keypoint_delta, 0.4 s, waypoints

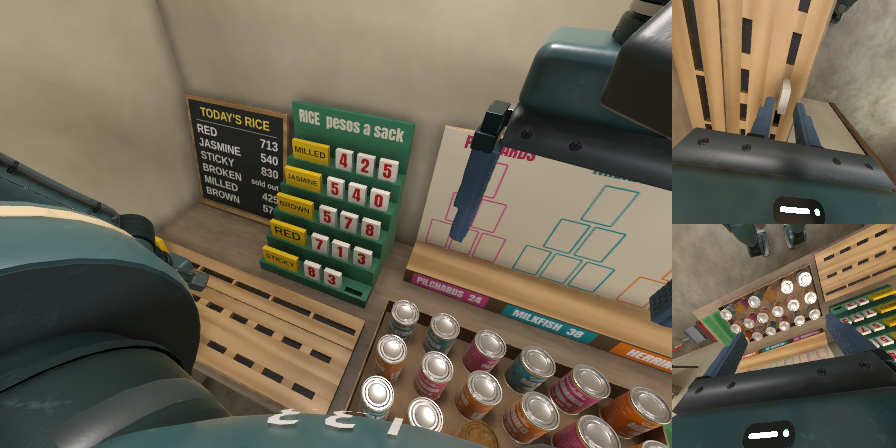R 144 153 133, 0 100 0, -83 0 56, 110. L -299 531 312, 0 100 0, -42 0 -91, 28. Base. Head 34 43. Camera 623, 0 68 73, 100 0 0

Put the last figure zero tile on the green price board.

R500500500 L500528500 B500500500 E500500
